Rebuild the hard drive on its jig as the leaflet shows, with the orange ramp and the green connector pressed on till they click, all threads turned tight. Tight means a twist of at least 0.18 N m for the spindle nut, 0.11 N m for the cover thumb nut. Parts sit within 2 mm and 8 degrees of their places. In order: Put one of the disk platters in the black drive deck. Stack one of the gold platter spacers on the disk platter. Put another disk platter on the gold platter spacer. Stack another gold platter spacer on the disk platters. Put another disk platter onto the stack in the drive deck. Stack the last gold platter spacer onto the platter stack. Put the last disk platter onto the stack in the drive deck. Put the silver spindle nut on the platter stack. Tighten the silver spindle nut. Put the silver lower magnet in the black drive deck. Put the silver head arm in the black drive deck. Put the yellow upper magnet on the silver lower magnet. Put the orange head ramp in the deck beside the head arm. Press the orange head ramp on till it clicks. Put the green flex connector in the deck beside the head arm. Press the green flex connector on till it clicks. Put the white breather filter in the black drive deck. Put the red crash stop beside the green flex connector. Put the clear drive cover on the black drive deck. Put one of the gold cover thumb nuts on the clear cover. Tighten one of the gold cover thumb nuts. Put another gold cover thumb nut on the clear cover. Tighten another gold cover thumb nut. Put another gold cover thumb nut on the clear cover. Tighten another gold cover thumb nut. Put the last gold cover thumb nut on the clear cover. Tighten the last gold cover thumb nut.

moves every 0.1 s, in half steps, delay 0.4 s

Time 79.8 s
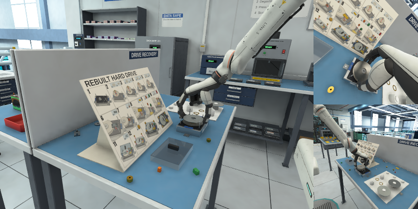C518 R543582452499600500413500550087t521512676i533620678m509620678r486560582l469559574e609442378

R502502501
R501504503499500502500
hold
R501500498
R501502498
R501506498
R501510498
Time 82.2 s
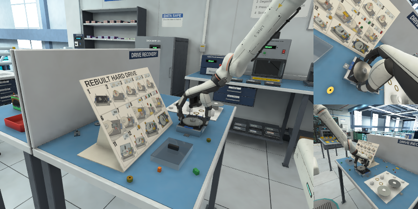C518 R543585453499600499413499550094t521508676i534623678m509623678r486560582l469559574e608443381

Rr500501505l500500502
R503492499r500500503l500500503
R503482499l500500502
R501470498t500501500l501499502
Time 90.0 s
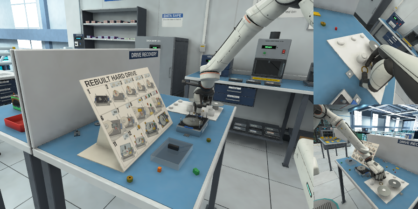C518 R559597503500600503513497599011t524542655i525588657m509561598r486557588l470556579e596461403

R502454471494498501500m500501497l500501497
R498448454t501509496i501491496r500502498l500501498
R491444435496500502500t501511496i501490495m500502498l500501499
R481452417t501512495i502488494r500502499
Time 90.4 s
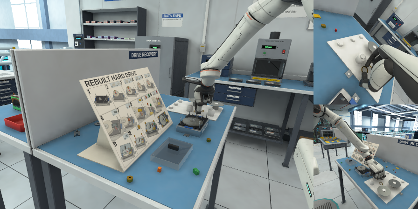C518 R559594502500600503513497599011t524542655i525588657m509561593r486558583l470558575e597459401

R474464409497502501500t501514494i502487493r499502499
R467478402498502499500t502516494i503485493
R462490399499502497500t502517493i503484492
R461500400501504498500
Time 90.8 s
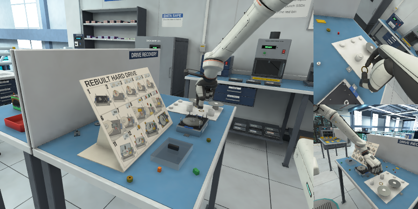C518 R558583493499600501513500599012t525542655i525588657m509563590r486559580l469559572e600451391

R461508403501504498500
R466514418501504498500
R474518436
R484524462
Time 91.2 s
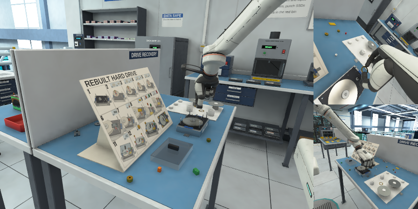C518 R552577472499600501514499599012t525542655i525588657m509564589r485561579l469560572e601444378

R494530482
R500526496
R503512499t501513494i502487494
Rt500508496i501492496m500501499r500501499l500500499
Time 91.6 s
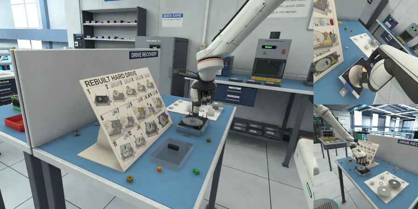C518 R544580455500600504517496598012t525542655i525588657m509564589r485561579l469560572e599443371

hold
Rt501508497l501500500
Rm500500501
hold
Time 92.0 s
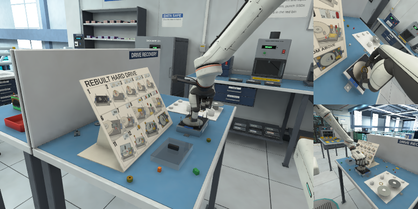C518 R544585453501600503517497599012t525542655i525588657m509564589r485561579l469560572e596444373

hold
R502502501502500501500
R503506502
hold
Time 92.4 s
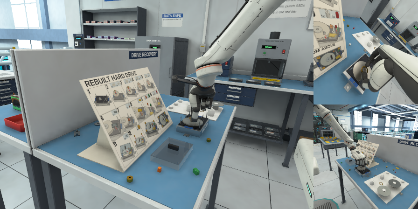C518 R544585453500600503517497599013t525542655i525588657m509565588r486562579l469560572e596444373

hold
R502500501
R502504501
R501506498
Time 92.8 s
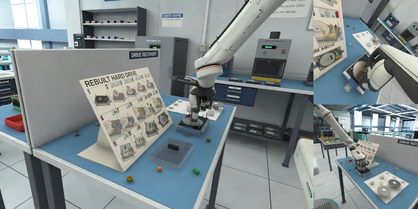C518 R544585453500600504517497599013t525542655i525588657m509565589r486562579l469560572e596444373

R501506498
R501506498
R502506501
hold
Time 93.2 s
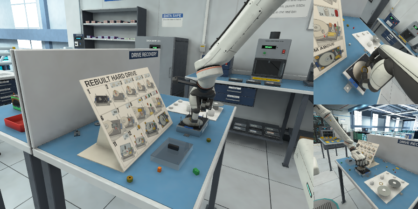C518 R544586453500600503517497599013t525542655i525588657m509565589r486562579l469560572e595445374

R501500498
hold
hold
hold
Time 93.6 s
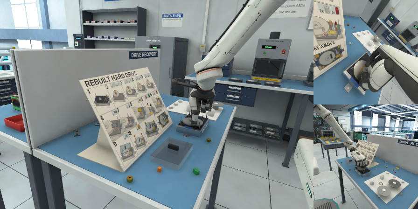C518 R544588453500600504517496599013t525542655i525588657m509565589r486562579l469560572e594445374

Rt500504498i501496498
Rt500501500i500499500l500500501
Rt500499500i500501500l500500501
Rt500498500i500502500l501500500
Rt500497500i500503500l501500500
Ri499505500m500498506r500498505l501497503
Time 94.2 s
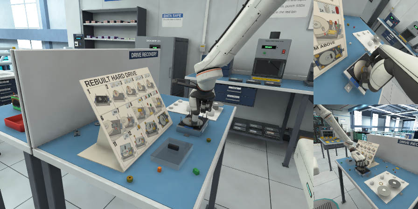C518 R544588453500600504517496599013t524542655i525588657m509565589r486562579l469560572e594445374

Rt500499500m500497510l500498504
Rm500497511r500497510l501497508
Rt500501500m500500508r500499506l501499505
Rm500500506r500500505
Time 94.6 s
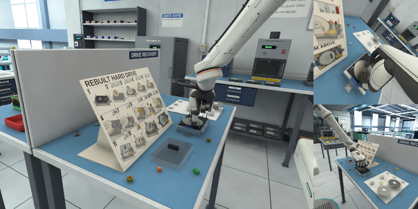C518 R544588453500600504517496599016t524540655i525590657m509565589r486562579l469560572e594445374

Rr500500503l501500502
Rm500500503r500500503l501500502
R503492499r500500503l501500502
R503482499r500499502l500500503
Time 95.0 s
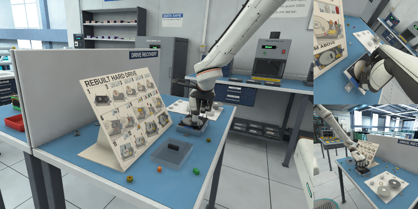C518 R544588453500600504517496599017t524539655i524594657m509561601r486558588l469556579e594445374

R501470498
R500462500r500499501
R506454509499498502500r500499501
R519448526497494501500
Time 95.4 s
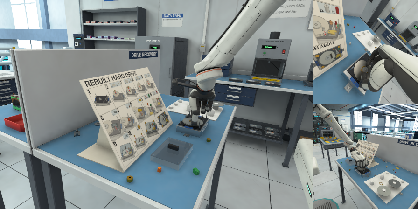C518 R544587453500600504517496599016t524540655i524594657m509561605r486559592l470556582e595445374

R534452547493486500500
R548460567493480500500
R544470562496484500500
R523486528
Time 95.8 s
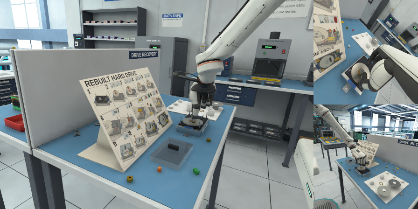C518 R544580454499600504516497599016t524540655i524594657m509561605r486557593l469556584e599442371

R506494506500498500500
R499498497
hold
Rt500499501i500501502m500500501
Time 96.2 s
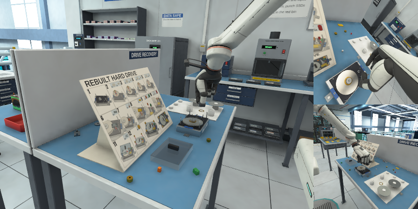C518 R552571466500600498505502600016t524540655i524594657m509561605r486557594l469556584e607440372

Rt500490511i499513513m499501514
Rt499471521i502532521m498520549
Rt501454519i507545516m497552566
Rt499458508i507534506m499582552
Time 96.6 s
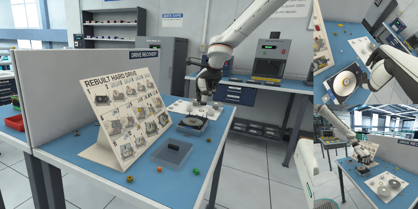C518 R553571467500600498504502600016t524540655i524594657m509561605r486557594l469556584e607440372

Rt498475500i507516500m502559524
Rt497489498i504508499m503535503
Ri503505499m502513499
hold
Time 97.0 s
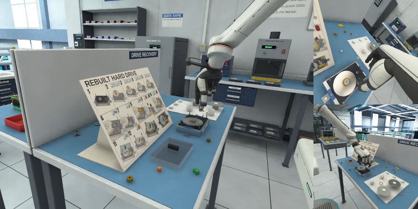C518 R553571467500600498504502600092t524502677i528636679m506595667r486557594l469556584e607440372

Rm500504500
R512500515500496500500t500506501i500492501m500492500
R533504546498486499500t500511501i500488501m500488500
R547506569498480499500t500513501i500488500m500488500
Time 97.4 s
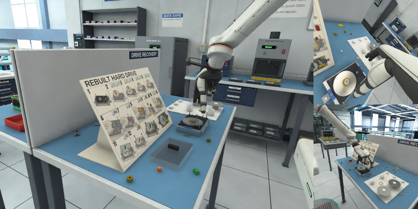C518 R553571467500600498504502600136t521485675i533649677m509647678r486557594l469556584e607440372

R554506576498478499500t500513500i500489500m500489500
R551504574498480499500t500504501i500499500m500497500
R548502567500482500500t500513501i500494501m500492500r500501497l501500498
R543502560502482501500t500503500i500496500m500497500r500501500l501499501
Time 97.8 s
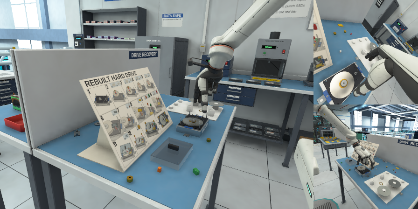C518 R557572473501600497497503600124t522493677i533638678m509639678r486557594l469556584e608441376

R542502557503484499500t500508500i500496500m500496500r500500499l501500500
R541502556503484499500t500496499i500501499m501500500r500500502l500500501
R538502552502486501500t500498499i500500499
R539504550503486502500r500500501l500500501
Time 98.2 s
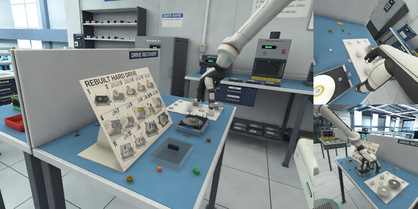C518 R566573486502600495484505599109t522502677i533633678m509632678r486557593l469556584e610444383

R539506550504484500500t500499500i500499500
R541506551504484500500m499500500
R541508551503484502500
R542508554503482502500
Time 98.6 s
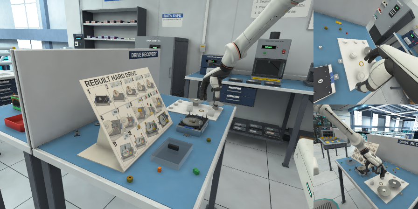C518 R575575500502600496470505595102t522505677i533629678m509629678r486557594l470556584e614449393

R544510558505480503500
R543510555505482503500
R538508545505486503500
R523504528503490502500
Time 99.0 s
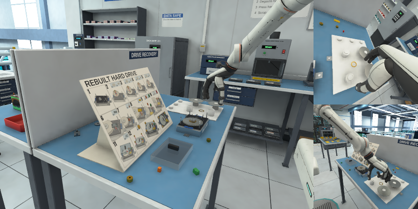C518 R582576511502600497460503592103t522504677i533628678m509629678r486557594l470556585e616453400

R510500511
hold
hold
hold
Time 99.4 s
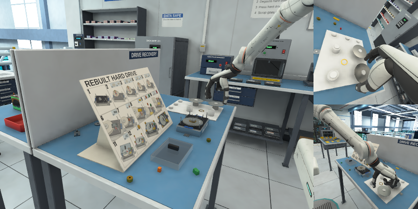C518 R592579524500600500447500585103t522504677i533628678m509629678r486557594l470556585e622461411

R499498497
hold
hold
hold
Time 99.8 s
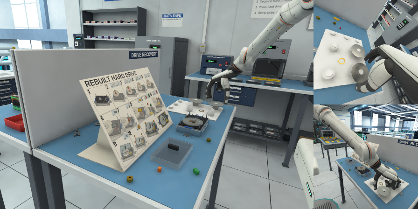C518 R592579525499600500446500584103t522504677i533628678m509629678r486557594l470556585e622462411

R500510496
R499522494
R500526496
R499520497
R501514498
R499510497
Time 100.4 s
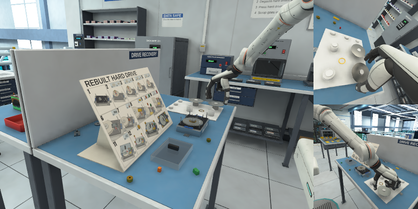C518 R592581525499600500447499585103t522504677i533628678m509629678r486557594l470556585e622462411

hold
hold
hold
hold
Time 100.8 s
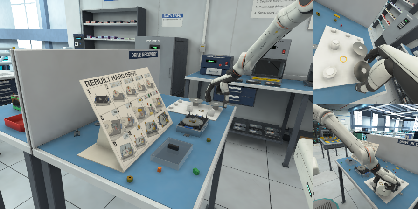C518 R592585525499600500447500585103t522504677i533628678m509629678r486557594l470556585e622464413

R501498498
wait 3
Rt500505500i500494500m500495500
hold
Rt500505500i500494500m500495500
Rt500504500i500494500m500495500
Rt500504500i500494500m500495500
Rt500504500i500494500m500495500
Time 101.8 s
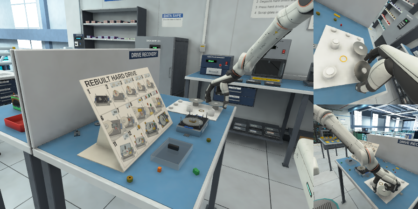C518 R592586525499600500447499585101t522505677i533627678m509628678r486557594l470556585e622464413

Rt500501500i500499500m501500500
Rt500504500i500498500m500499500r500500498l500500498
Rt500506500i500497500m500498499r500500496l501500496
Rt500507500i500496500m500497499r500500496
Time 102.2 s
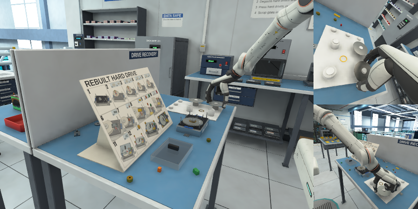C518 R592586525499600500447499585088t522511677i534619678m509621678r486557594l470556585e622464413

R499494497i500495500m500496500r500500496l501501496
R499484497r500500496l501501496
R498480492r500500496
R493480484502496501500i499496500r500501496l500501497
R484482473502492501500r500501496l500501497
R475484461501490498500
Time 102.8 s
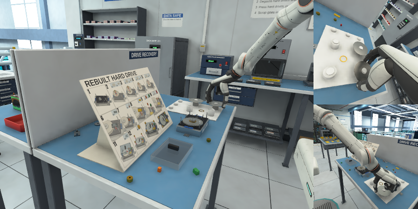C518 R592586525499600500447499585087t522512677i534619678m509620678r486557590l470556581e622464413

R464486447499488497500r499501497l500501498
R457484433498484499500
R449482423497480501500r499502499
R446482417499478502500
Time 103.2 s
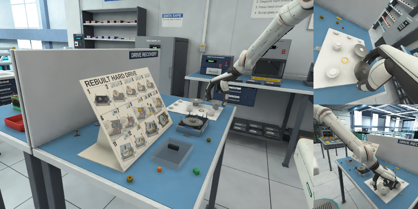C518 R589582521499600501443499582086t522511677i534619678m509620678r486558584l470558576e621460408

R443484413498476499500
R443486413498476499500
R440486411497476501500
R441488414497478501500
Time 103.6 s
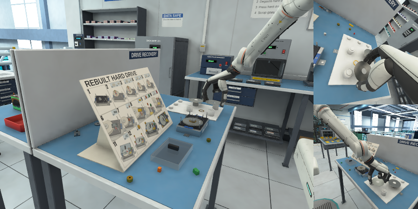C518 R581579508500600501435499576086t522511677i534619678m509620678r486559582l469559574e619454402

R442488415497478501500
R442488412497476501500
R441490414497476501500
R439494413496476502500
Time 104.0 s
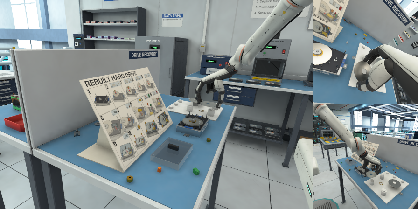C518 R569576490500600501423499563086t522511677i534619678m509620678r485560582l469559574e616447392

R440496415496478502500
R444500420499480502500
R455510437499484502500
R474526463497490501500
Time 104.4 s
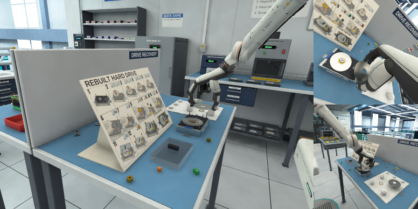C518 R555573469500600501412500547086t522511677i534619678m509620678r485560582l469559574e614442381

R490536486
R498538496
R501526498
R503510499501500503500
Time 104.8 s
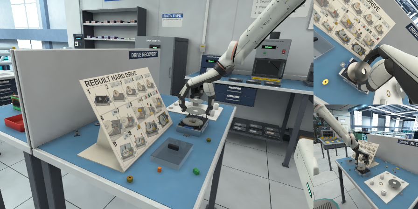C518 R545574454500600501407500536086t522511677i534619678m509620678r485560582l469559574e612441377

hold
hold
hold
hold
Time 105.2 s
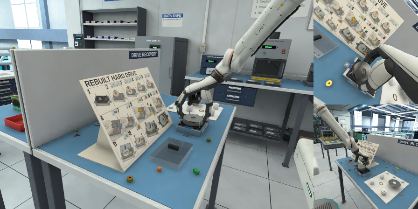C518 R543582452500600500406500534086t522511677i534619678m509620678r485560582l469559574e609443381

hold
hold
R498500499
R498504499
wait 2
R501502498t501507500r500501499
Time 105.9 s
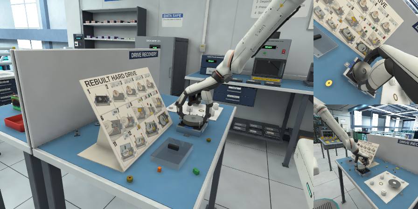C518 R543582453499600500406499534086t522511677i534619678m509620678r485560582l469559574e609443382

R501506498
R500508500
R500508500
R501504498
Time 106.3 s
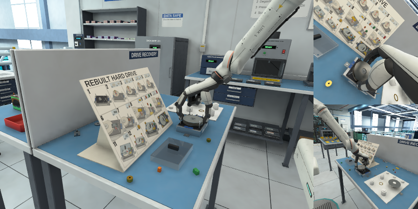C518 R543583453499600500406499534086t522511677i534619678m509620678r485560582l469559574e609444382

hold
hold
hold
hold
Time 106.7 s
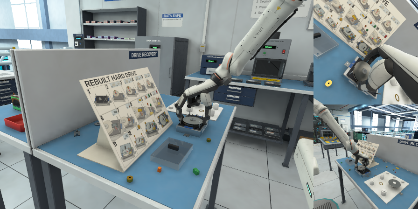C518 R543585453499600500406499534086t522511677i534619678m509620678r486560581l469559574e608444384

Rt500503500i500498500m500499500
Rt499500500i500499500m500499500
Rt500499500i500501500m500501500
Rt500499500i500502500m500502500
Rt500498500i500503500m500503500
Rt500497500i500503500m500503500
Rt500496500i500504500m500504500
Rt500498500i500504500r500499502l500498503
Rr500500505l500498505
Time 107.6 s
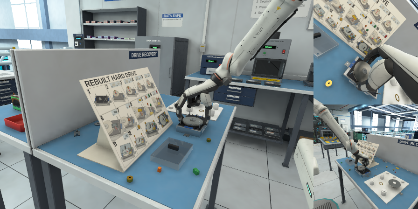C518 R543585453499600500406499534090t522510677i534620678m509621678r486560581l469559574e608444383

Rt500501500r500500506l500499505
Rr500500505l501500503
Rl501500502
R501492498r500500503l501500502
